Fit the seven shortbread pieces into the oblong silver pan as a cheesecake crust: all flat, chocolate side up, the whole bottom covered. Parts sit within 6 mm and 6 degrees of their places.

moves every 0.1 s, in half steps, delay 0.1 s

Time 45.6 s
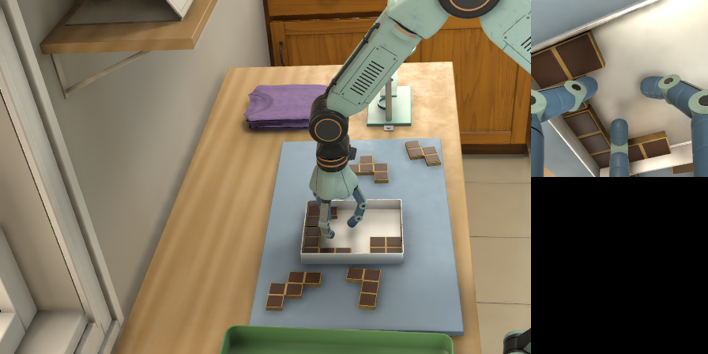C536 R510741532500600500553500415044t500470647i526515647m474515647e568615524

R497446469500496500500
R503456441500492500500
R513478416500488500500
R519494400499488498500
R522500395499486498500
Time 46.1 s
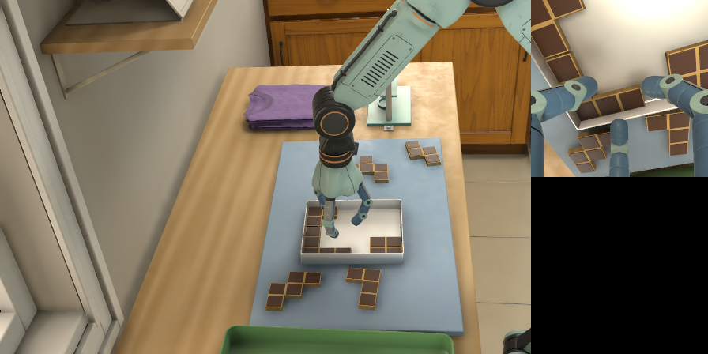C536 R512731518499600501559501419045t500469647i527516647m474515647e575609518

R523502397500486500500
R523502397498486501500
R521508404497488499500
R519514416497490499500
R513518435498492501500
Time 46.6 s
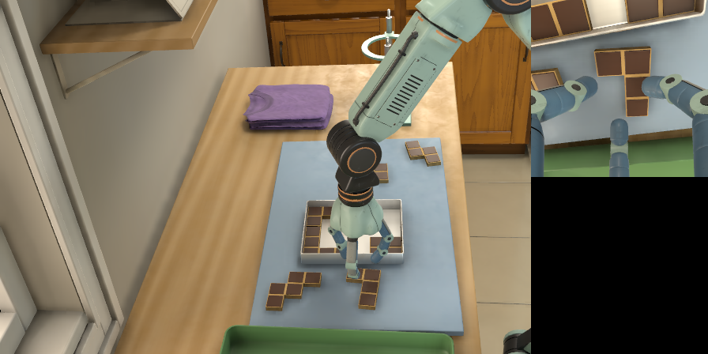C536 R518732491500600501568501427045t500469647i527516647m474515647e577607507

R510518453500494500500
R506514472500496500500
R502506489
R501502497
hold
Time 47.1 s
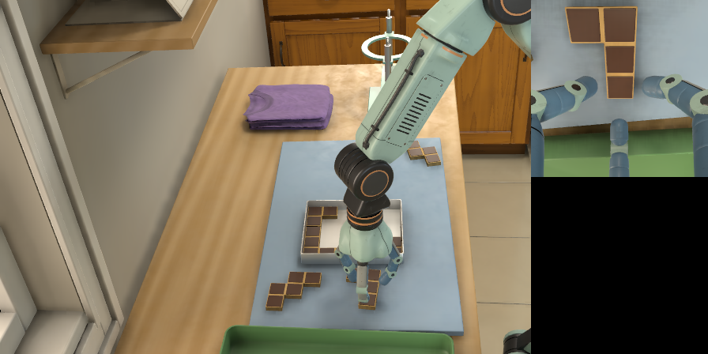C536 R520736482499600501571501430045t500469647i527516647m474515647e575609501

hold
R500512500
R500526500
R501532502499500498500
R500530500
R500524500
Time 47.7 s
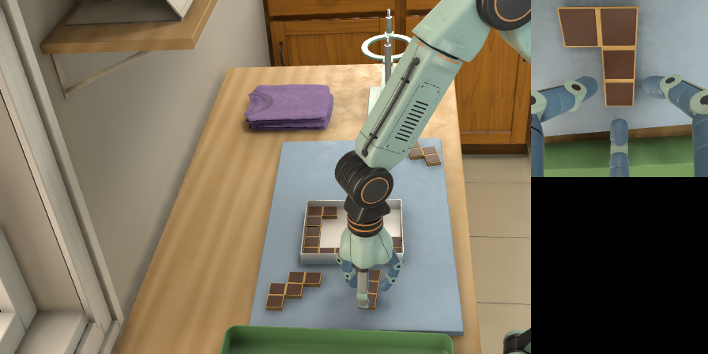C536 R520740482500600500571500430045t500469647i527516647m474515647e573611501

R500518500
hold
hold
R500500500t500507500i494497500m506497500
Rt500513500i489494500m511494500
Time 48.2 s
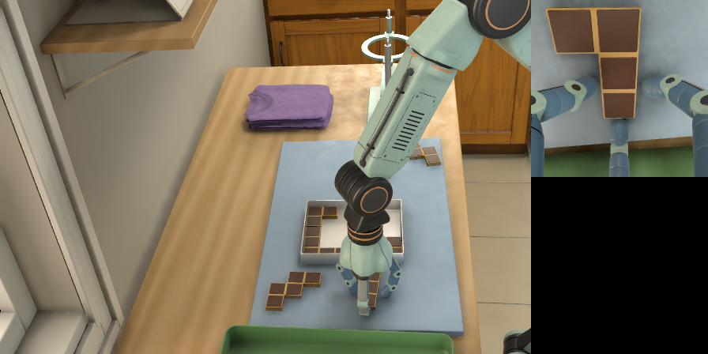C536 R520744482500600500571500430045t500469647i527516647m474515647e570613500

Rt500513500i489494500m511494500
Rt500511500i492495500
Rt500504497i495496497m505497497
Rt500507495i490494494m509494494
Rt500509494i487492492m513492492
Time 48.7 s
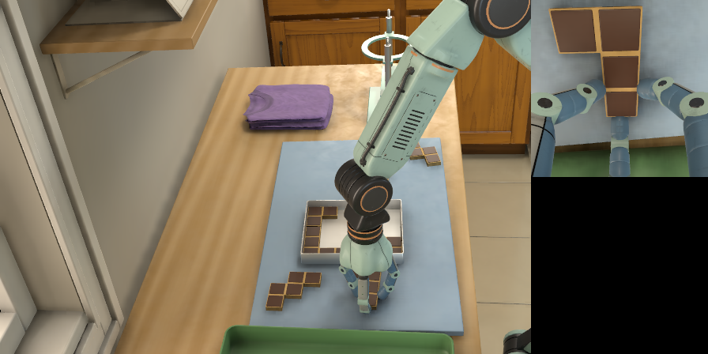C536 R520744482500600500571500430033t500477649i522514649m479513649e570613500

R500496500m512493494
R500486500t500508497i490494496m509495496
R500476500t500507497i492495496m507497497
R500470500
R500468500
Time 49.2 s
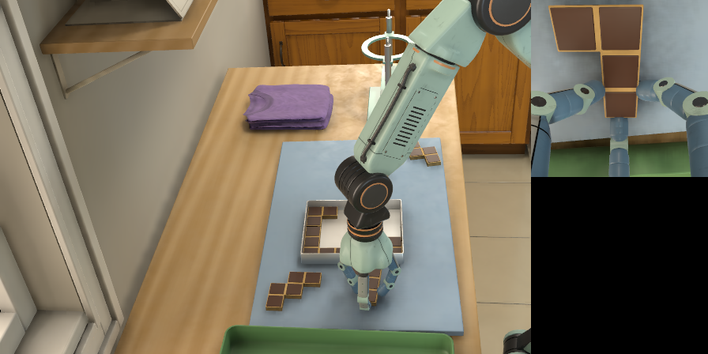C536 R520741482500600500571500430032t500477647i521513647m479511646e572612500

R500470500
R500482500
hold
R500500500
hold
R501498502500502500500
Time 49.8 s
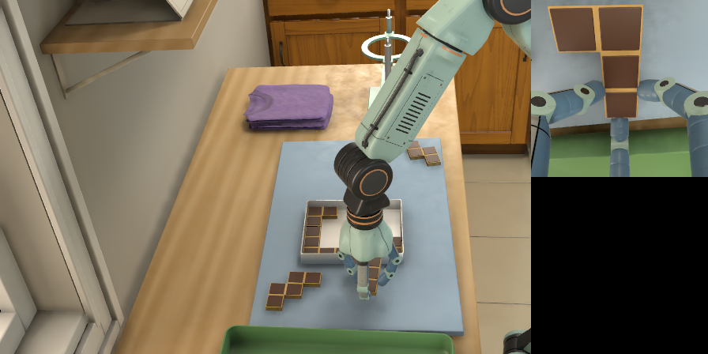C536 R520736482500600500571500430032t500477647i522513646m480512646e575609501

R502494516500512500500
R503490535500526500500i492493497
R504488554500542500500
R504484567500554500500
R504484578502564499500
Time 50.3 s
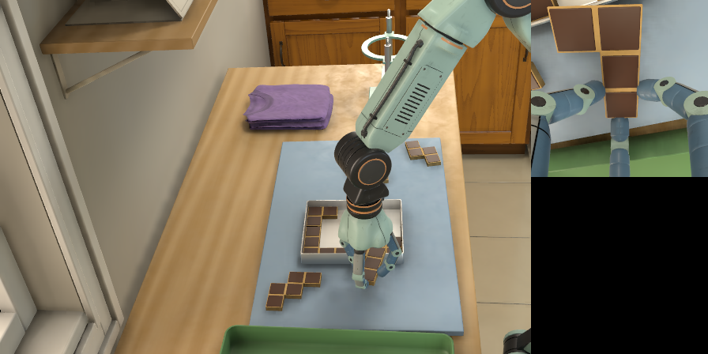C536 R521733490500600500552500415032t500477647i522513647m480512646e578606507

R505488586501572497500t500508497i489493496m508495497
R507494590501574497500t500509497i488492495m509494497
R505498592502574499500t500509496m510494496
R507502590502572499500
R508506587502570499500
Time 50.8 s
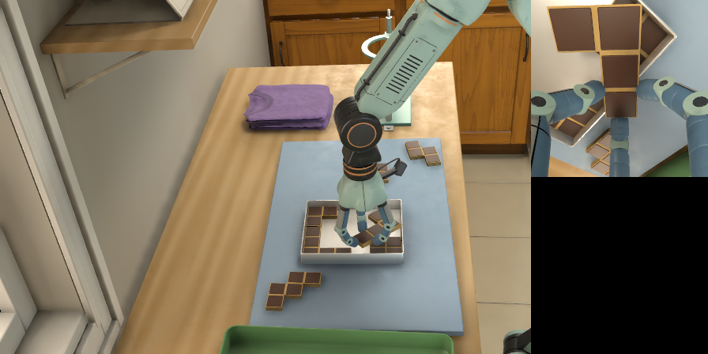C536 R522731512501600500494500400031t500477647i522513647m480512646e580605515

R506512577504562499500
R504518565504554499500
R502518551502542499500
R502516533502528499500
R500508517502514499500
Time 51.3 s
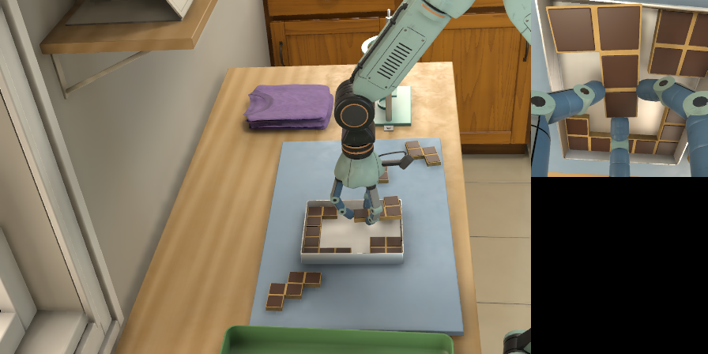C536 R523735531502600500443501418031t500477646i522513647m480512646e578606522

R500502506
hold
hold
R497508499498500501500
R497518497494502502500
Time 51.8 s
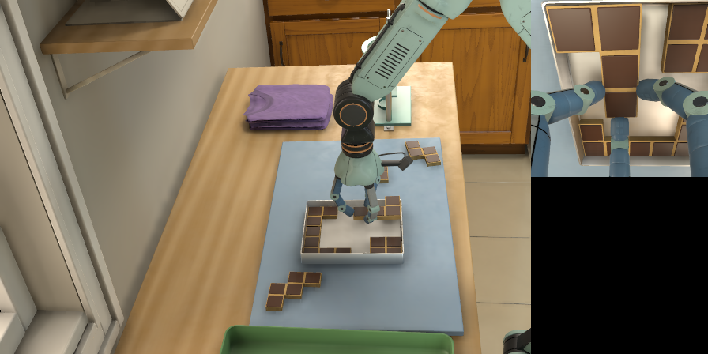C536 R523736533502600501438502422031t500477646i522513647m480512646e578607523

R499526496
R499526498
R502522499
R500518500
R502510499
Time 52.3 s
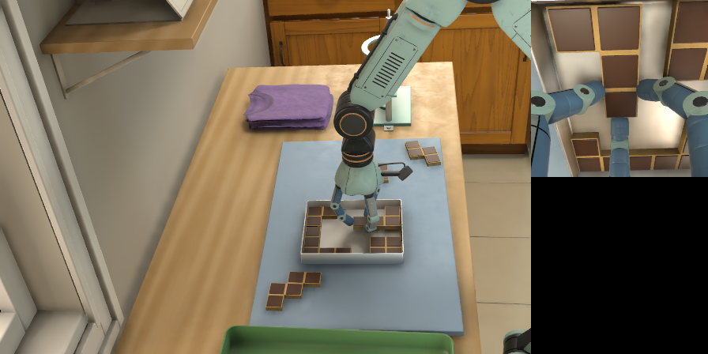C536 R523742533502600498437500422031t500477646i522513647m480512646e574610524

R504504499t500507498i491494496m507496497
Rt500502499i497498499m503499499
Rt500499500i501501500m499501500
Rt500497500i503502500m497502500
Rt500495500i504502500m496502500
Rt500494500i504502500m495503500
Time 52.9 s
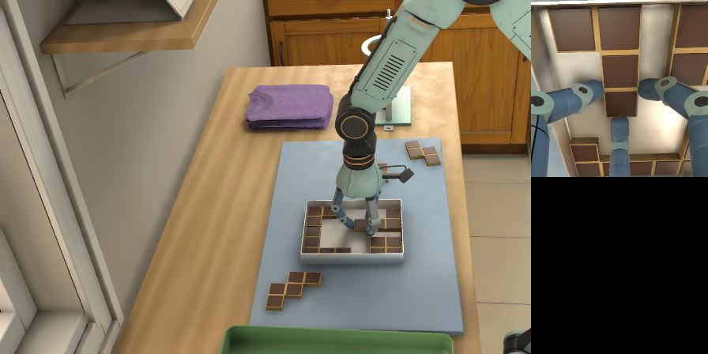C536 R523743533501600498437500422035t500475647i523514647m478513647e573611525

Rt500496500i502501500m497502500
Rm498501500
R500496500
R500484500
R501474502500504500500t500494500i504502500m495503500
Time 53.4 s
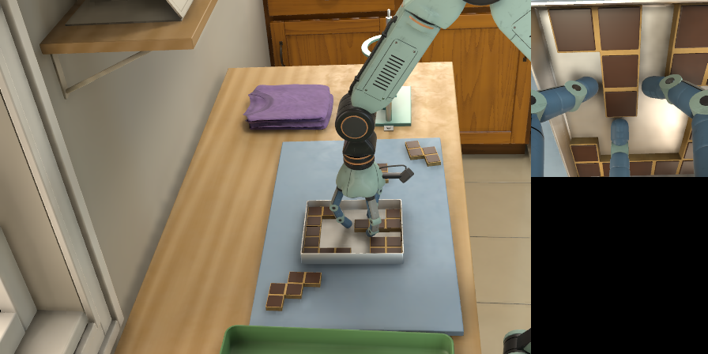C536 R523743533502600498437500422044t500470647i526516647m474515647e574610525

R501476502500518500500t500491500i507504500m492504500
R500484504501536502500
R500490506503548501500
R500498506503552501500
R500508504503546501500
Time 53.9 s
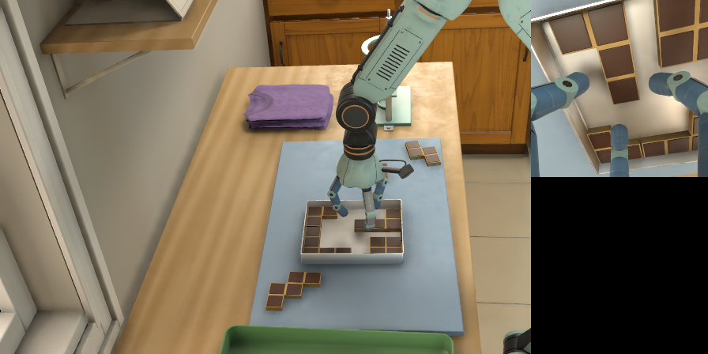C536 R524738534500600499418500443061t500461647i533519647m467519647e577607524

R500518504500536500500
R499524503500520500500
R500524500
R499514492
R498506484
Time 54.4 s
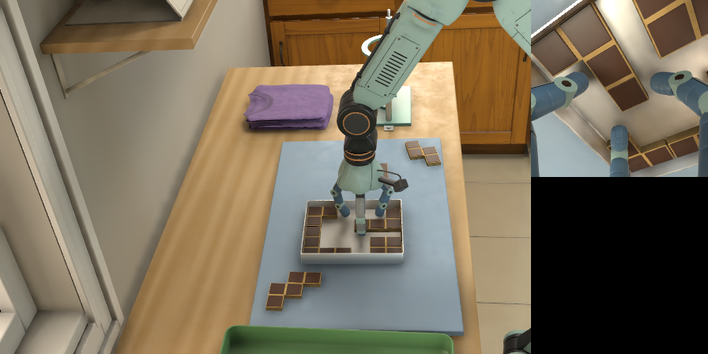C536 R523743534500600500407500463061t500461647i533520647m466519647e574610525

R497500480
R497500480
R498500484
R499500485
R498500488
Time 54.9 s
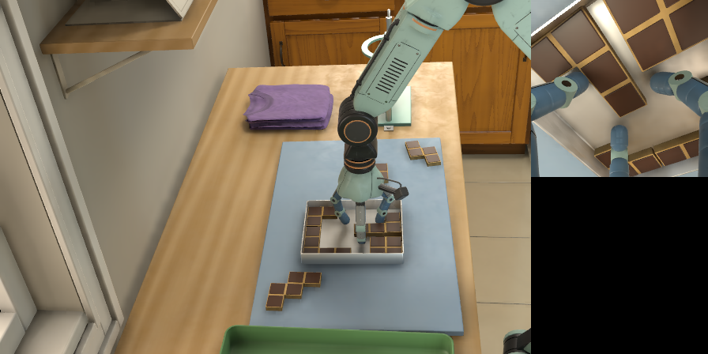C536 R523743529500600500407500462061t500461647i533520647m466519647e574610522

R499500492
R500500496
hold
hold
R501500508
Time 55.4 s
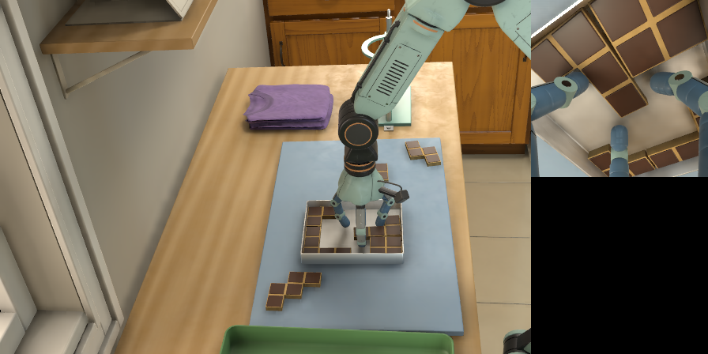C536 R523743528500600500407500462061t500461647i533520647m466519647e574610522

R501496515
R501482513
R500470504500496500500
R495480504500480500500
R489500504500466500500
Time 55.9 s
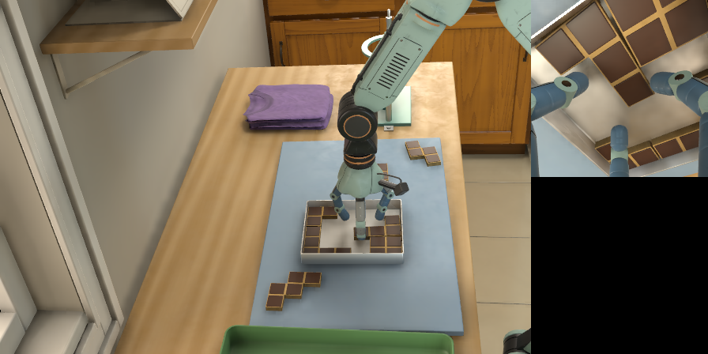C536 R523739530500600500408500461061t500461647i533520647m466519647e576608523

R492520501499476498500
R497526497500492500500
R499518498
hold
R501500504500500500500
